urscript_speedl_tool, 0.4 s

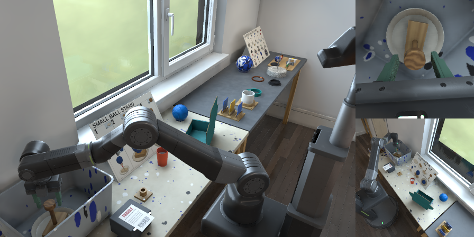R -447 835 752, -1 100 0, 98 0 17, 60. Base. Camera 976, 1 52 85, 100 -2 0

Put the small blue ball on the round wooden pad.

speedl(in_tool([0.048, 0.043, -0.200, -0.01, 0.02, 0.00]), a=5)
rq_move(107)
set_base([0.000, 0.000, 0.000])
